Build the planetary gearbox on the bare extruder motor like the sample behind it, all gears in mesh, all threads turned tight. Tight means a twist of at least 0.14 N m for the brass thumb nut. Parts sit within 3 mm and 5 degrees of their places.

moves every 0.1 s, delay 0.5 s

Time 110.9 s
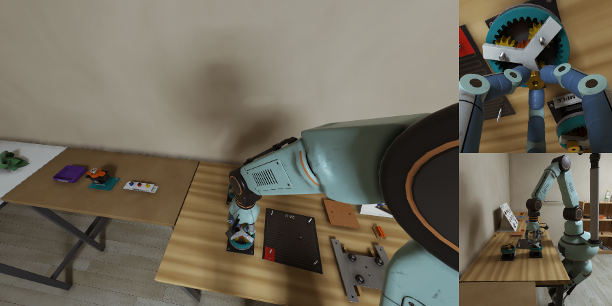C543 R516641314500600500458500591014t500485647i513506647m487509646e546515265

R502499500500554500500
R502499500500555500500
R501500499500555500500
R501500499500555500500
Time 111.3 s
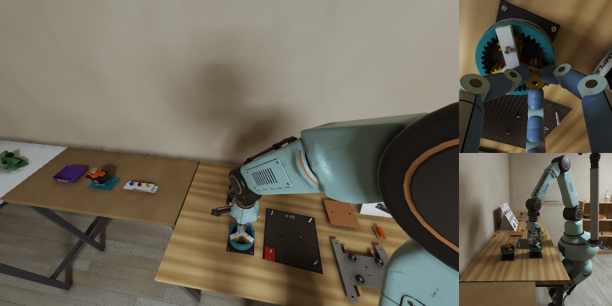C543 R516641315500600500538500593014t500485647i512507647m486508646e546515265

R501500499500554500500
R501499499500553500500
R500499499500544500500
R500500499500534500500
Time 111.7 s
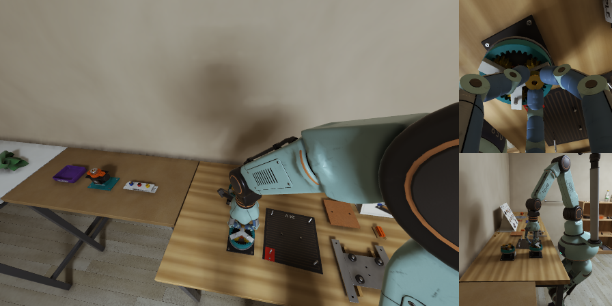C543 R516641315500600500593500535014t500485647i512507646m486508646e546515265

R500500499500519500500
hold
hold
Rt500509496i489496495m509492495
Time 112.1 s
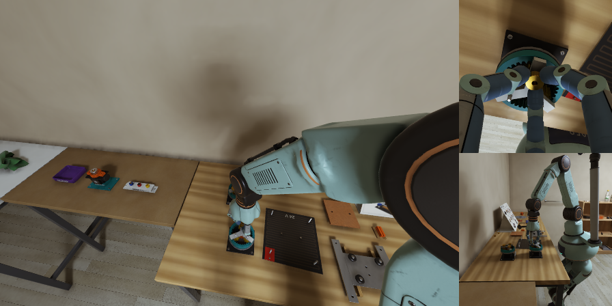C543 R516641315500600500590500457014t500485647i512507647m486508646e547515265

R500499499t500503499i496499499m503497499
R500499500500500500500t500499500i501501500m499501500
Rt500497500i503502500m497502500
Rt500497499
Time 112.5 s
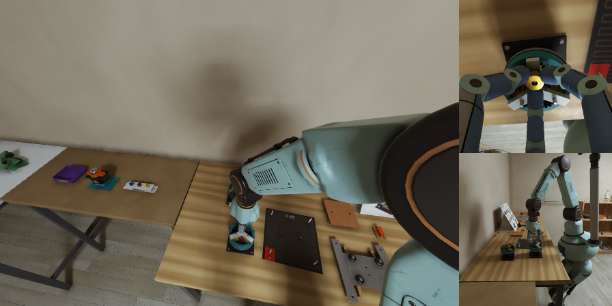C543 R516642315500600500572500430014t500485647i512507647m486508646e546515265

hold
Ri502501500m500499500
Rm500499500
R500500500500498500500
R500499500500490500500
R500498500500480500500
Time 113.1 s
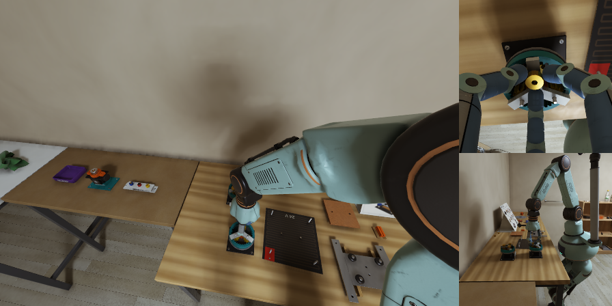C543 R516641315500600500572500430021t500481647i515509647m483510647e547515265

R500498500500464500500
R499499500500450500500
R499499500500445500500
R500500500500444500500
R500500500500443500500
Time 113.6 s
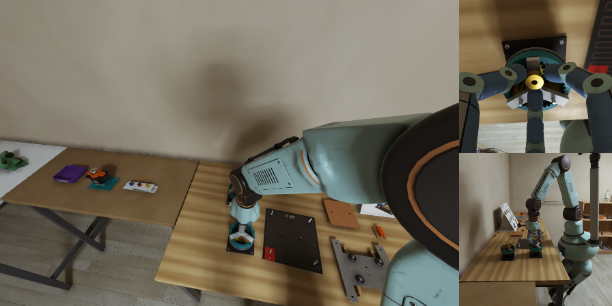C543 R516641315500600500576500435022t500481646i516510647m483509647e547515265

R500500500500442500500
R500500500500443500500
R500500500500443500500
R500500500500443500500
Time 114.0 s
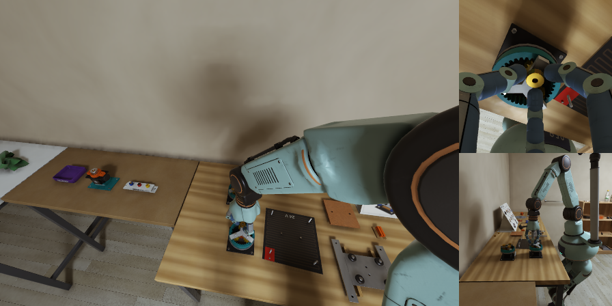C543 R516641315500600500600500497022t500481646i517510647m483509647e547514264

R500500500500443500500
R500500500500443500500
R500500500500443500500
R500500500500442500500
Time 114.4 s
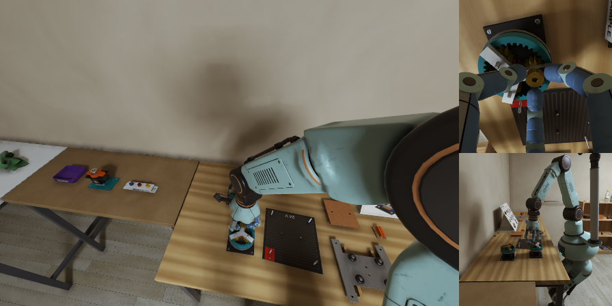C543 R516641315500600500568500574022t500481646i517510647m483509647e547514264

R500500499500445500500
R500501500500457499500
R500502500500469499500
R500503500500484500500
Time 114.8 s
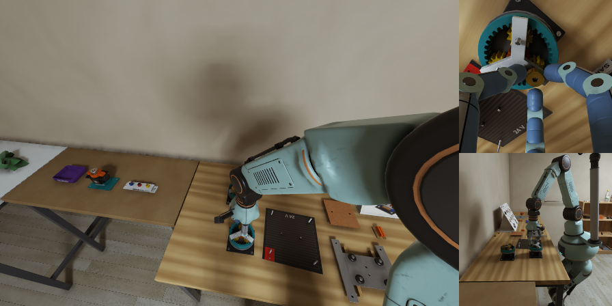C543 R516641315500600500489500599022t500481646i517510647m483509647e547514264

hold
hold
hold
R500501500500501500500t500504501i495497500m505498500
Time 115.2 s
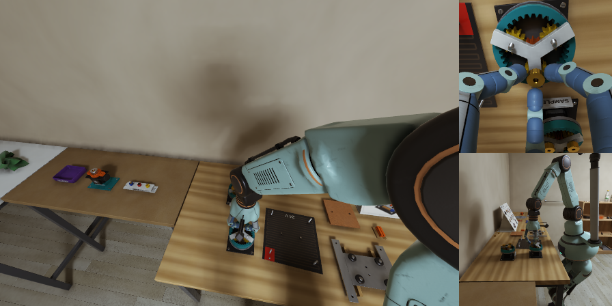C543 R516641314500600500422500563022t500481646i517510647m483509647e547514264

R500501500500502500500
R500500500500505500500t500505500i495497500m505498500
R500500500500509500500t500502499i497499499m502499499
R500500500500517500500t500507497i490495495m508495496
R500500500500525500500t500512494i484491490m514491491
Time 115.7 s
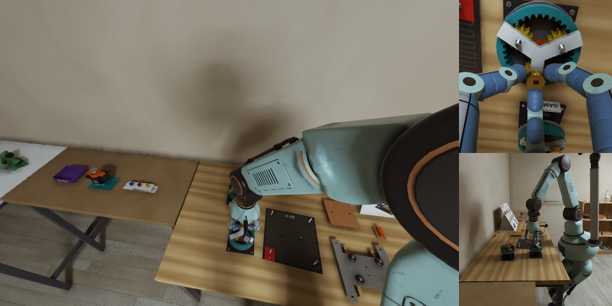C543 R516641314500600500414500552022t500481646i517510647m483509647e547515265

R500500500500536500500t500515492i480489487m518489488
R500500500500546500500
R500500500500551500500m517490489
R500499501500552500500t500513493i481491488
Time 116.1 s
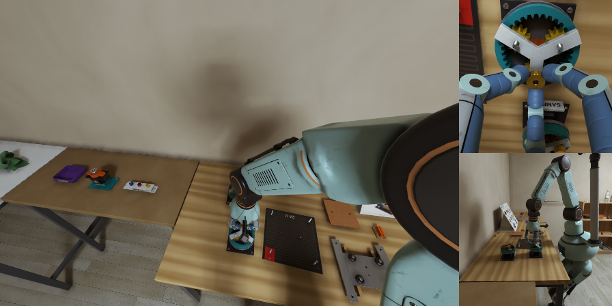C543 R516642314500600500419500558017t500484647i515508648m486509648e546515265

R500499501500551500500
R500500501500551500500
R500499500500552500500
R500499500501552500500
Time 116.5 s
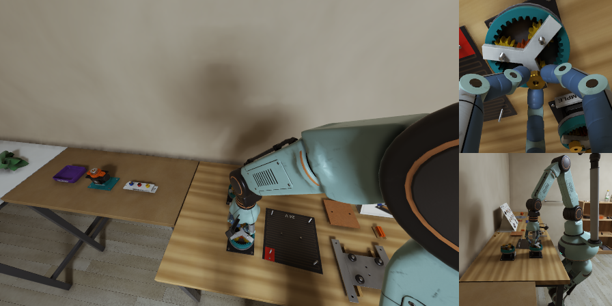C543 R516642314500600500458500591014t500485646i514507647m487508646e546515265

R500500500501552500500t500512495i482494491m514491492
R501499500500552500500t500513494i481493490m516490491
R501499501500551500500t500509495i485496493m512492493
R500500501500548500500t500510495
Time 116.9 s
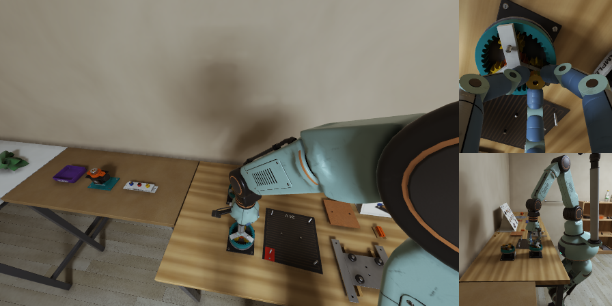C543 R516642315500600500534500594014t500485646i513507646m487507646e546515265

R500500500500546500500t500512494i483495491m513491492
R501499500500546500500t500510495i485497493m510489493
R501499500501542500500t500511495i483499493m510486493
R500500500501537500500m509486493
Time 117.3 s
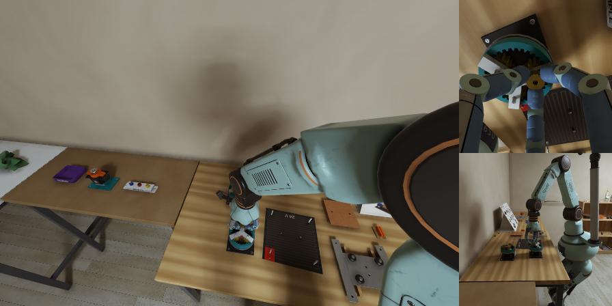C543 R516642315500600500590500543014t500485647i514506647m487508646e546515265

R500499500500531500500t500512494i481498491m511485491
R501499500500524500500t500513494i479498490m513483490
R501500500500514500500t500514493i478498489m513483489
Rm513482489
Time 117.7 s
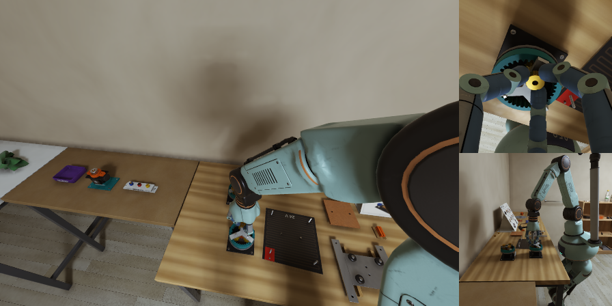C543 R516642315500600500597500474014t500485646i514504646m489510646e546515265

Ri479499489
hold
Rt500511495i486496493m512489492
R500499500t500504498i494500498m503495498
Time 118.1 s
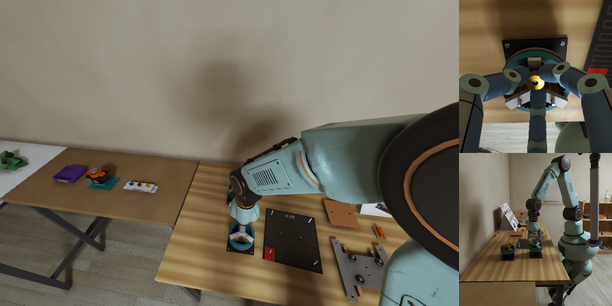C543 R516642315500600500575500434014t500485646i514504646m488510646e546515265

Rt500499500i501501500m499500500
Rt500497500i502502500m497501500
Rt500497500i502502500m497501500
hold
Ri502502500
Ri501503500m499499500
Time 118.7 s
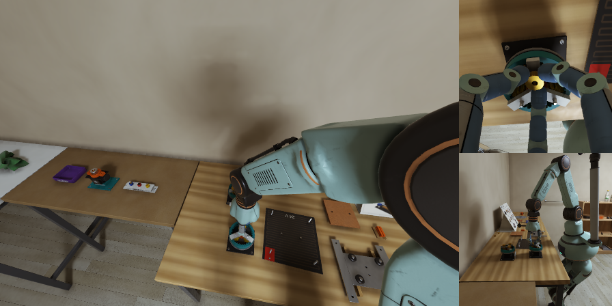C543 R516642315500600500572500431015t500484647i514504647m488511647e546515265

R500500500500499500500i501503500m498498500
R500499500500492500500
R500497500500482500500i500502500m499498500
R500497500500469500500
R500498500500457500500
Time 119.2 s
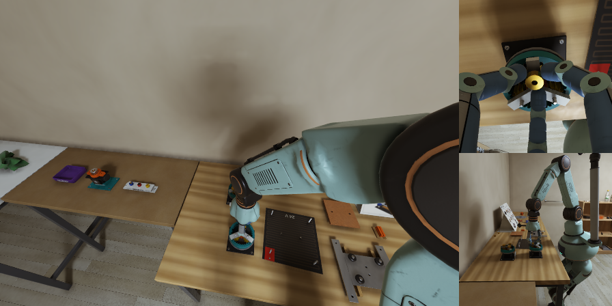C543 R516642315500600500572500430021t500481647i516506647m485513647e546515265

R500499500500452500500
R499500500500453500500
R499502500500463500500
R500503500500475500500
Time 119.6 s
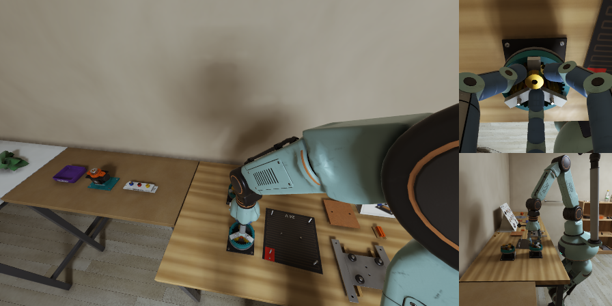C543 R516641315500600500580500440023t500481647i517509647m483510647e547515264

R501503500500487500500
R500502500500496500500
hold
hold
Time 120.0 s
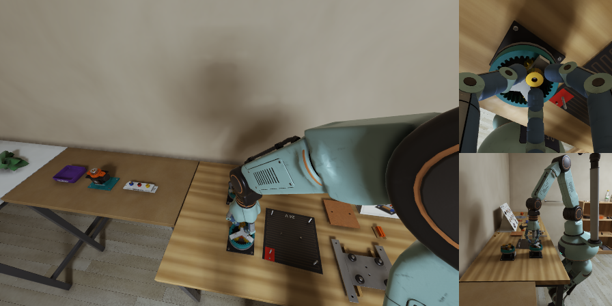C543 R516641315500600500600500504023t500481647i517510647m483510647e547514264

hold
Rt500505500i496497500m504497500
hold
Rt500505500i496497500m505497500
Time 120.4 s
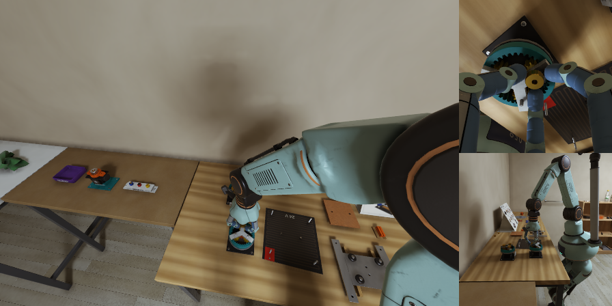C543 R516642315500600500596500527023t500481647i517510647m483510647e546515265

Rt500500499i498499500m500500499
Rt500508496i491495495m510494495
Rt500515492i482490488m519489488
Rt500520489i476487483m525486483
Rt500514493i483491490m518490489
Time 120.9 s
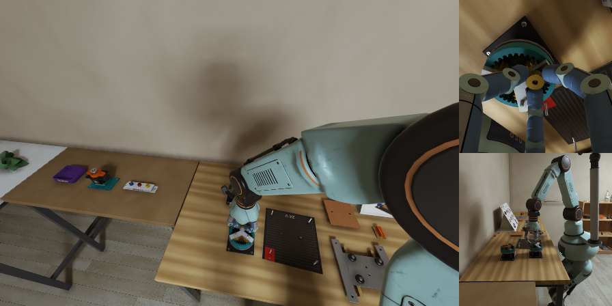C543 R516642315500600500596500527017t500484647i514508647m485508647e546515265

R500499500500506500500i484491491m516489490
R501499500500516500500
R501499500500523500500
R500500500500525500500t500515493i482492489m517488489
R500500501500524500500t500516491i478492487m518487487
R501499501500523500500t500518490i475492485m519484485
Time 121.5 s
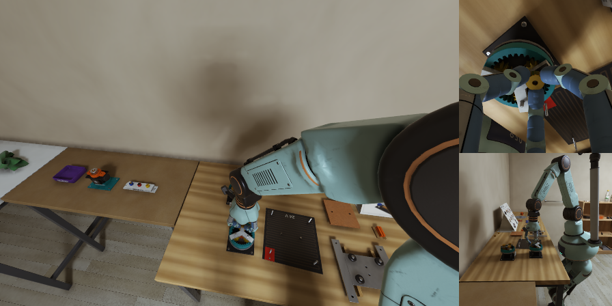C543 R516642315500600500597500526014t500485646i513507646m487508646e546515265

R501499500500521500500t500519490i474493485m519482485
R500499500500518500500t500517491i477495487m517482487
R500499500500515500500t500519490i475495485m518479485
R501499500500513500500i474495485m517478485
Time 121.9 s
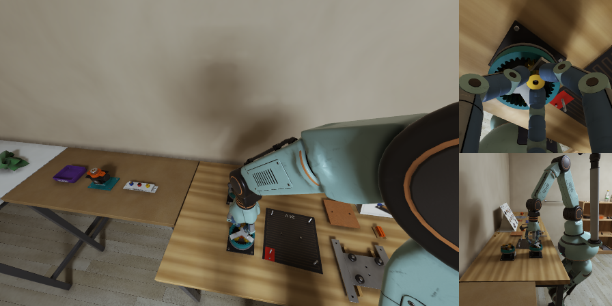C543 R516642314500600500600500494014t500485646i515504646m489510646e546515265

R501499500500512500500i474496486m517476484
R500499499500510500500i475498487
R500499499500509500500i476499487m516475484
R500499499500508500500i475500487m515473484
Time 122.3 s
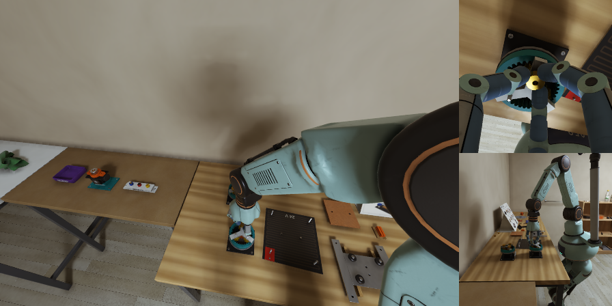C543 R516642315500600500594500465014t500485646i514503646m490512646e546515265

R500499499500507500500
R500499499500506500500i475502487m515472483
R499499499500505500500
Rt501519489i475503487m514471483
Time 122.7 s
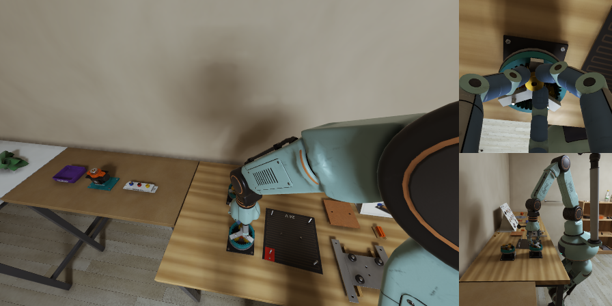C543 R516642315500600500587500450013t500485646i513501645m490512646e546515265

R499499499500502500500
Rt501519489i475504487
hold
Rt501519489i474505487
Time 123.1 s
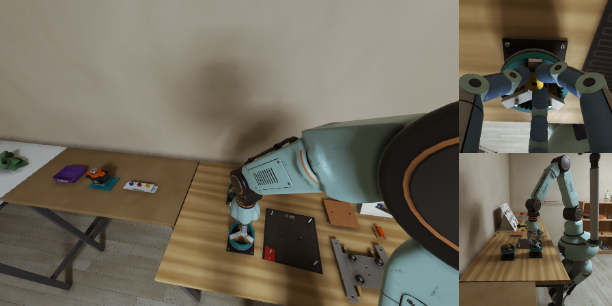C543 R516642315500600500581500442013t500485646i512502645m490512646e546515265

hold
Rt500510495i486502494m511487492
Rt500499500i500499500m501500500
Rt500498500i502501500m498501500
Rt500496500i503502500m495501500
R500500499t500496500
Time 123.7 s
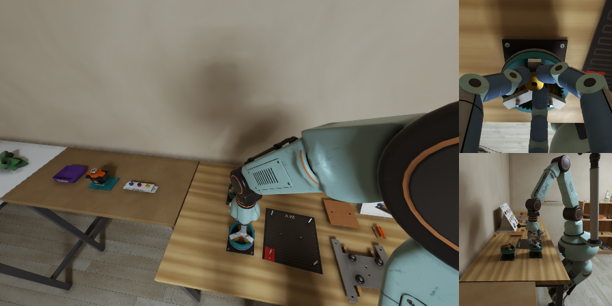C543 R516642315500600500580500440013t500485646i512503645m490512646e546515265

Ri501502500
Rt500499500i500502500
hold
hold
hold
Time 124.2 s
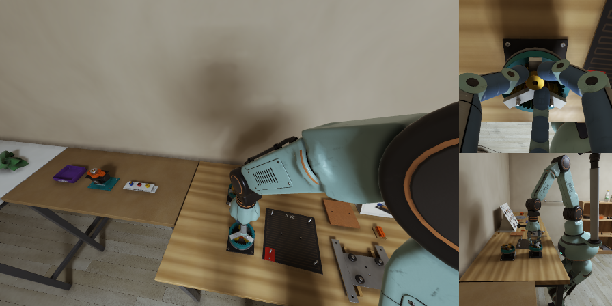C543 R516642315500600500580500440018t500483646i516502646m488514646e546515265

R500494500i501502500m499499500
R501488501501500500500t500499500i502503500m497497500
R508483505504497501500i502504501
R518481509507493503500m498497501
R530482516513489504500i500503501
R539486522517486503500m499499500
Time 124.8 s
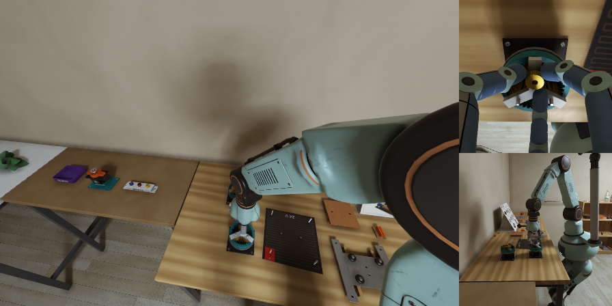C543 R516642315500600500580500440022t500480646i516505646m486515646e546515265

R547491527519483499500i500501500
R553495531519482494500
R556498533517481489500
R556500533514481486500
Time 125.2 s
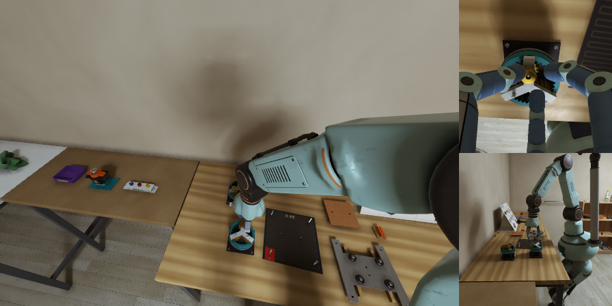C543 R520635317497600505583505444025t500479646i518509646m483512646e551512259

R557502535510480483500
R557504536507480482500
R557506537504479481500
R557507538502479480500
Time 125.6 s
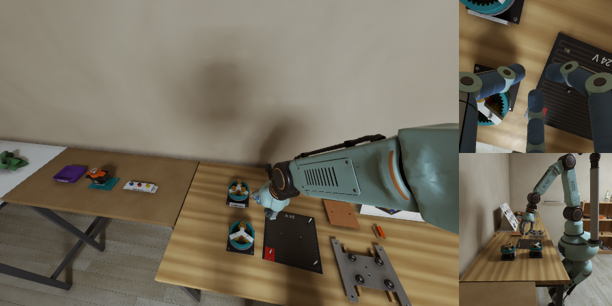C543 R539630329493595530593517469025t500479646i518510647m482511646e556509251

R557508539499478481500
R557509539496478482500
R556512540493477484500
R553515539489475486500
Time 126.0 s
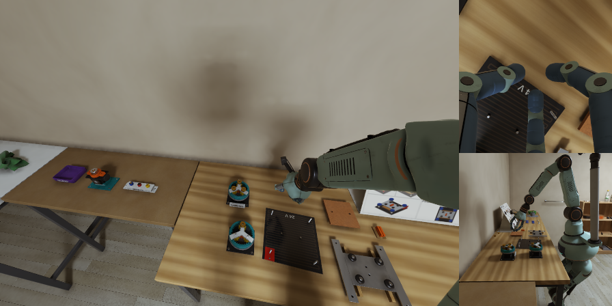C543 R563631345502590544600498500026t500479646i518510646m482511646e558511258

R546517535485473490500
R538517532483471493500
R530518527483469495500
R524519521483467497500
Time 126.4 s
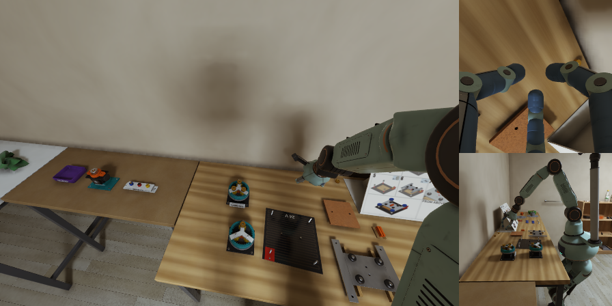C543 R587634362511588546591472532026t500479646i518510646m482511646e565518273

R517518514486470499500
R511514509491475500500
R504509505496481499500
R501506502499486498500
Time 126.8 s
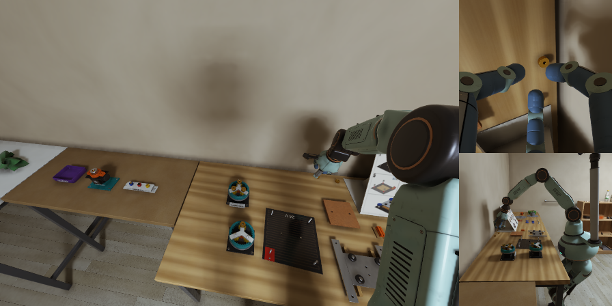C543 R607641377509595531565470570026t500479646i518510646m482511646e576533290

R500502501500492499500
hold
hold
hold
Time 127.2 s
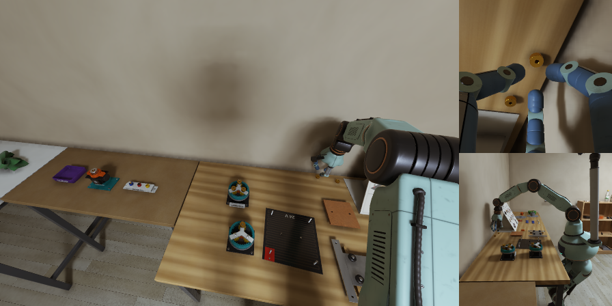C543 R615648384502599513527487595026t500479646i518510646m482511646e584550302

R500503501t500498500i502501500m499501500
R501507503
R501508503
R501508503m499500500
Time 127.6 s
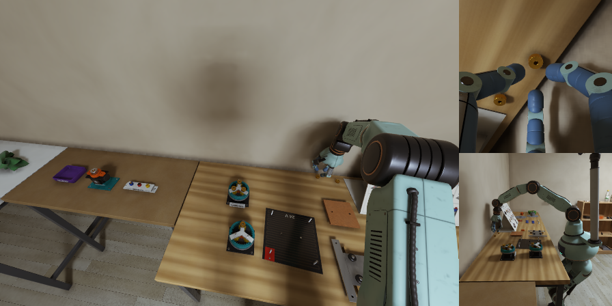C543 R615649384501599512513488598026t500479646i518510646m482511646e584552303

R500509502501500500500
R500511500
R500512499
R500511500
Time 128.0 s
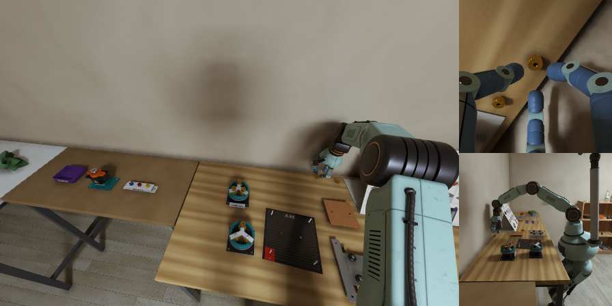C543 R615651385501599512513488598028t500478646i519511646m481511646e585553304

R500509501
R500507500
R500506500
R500504500
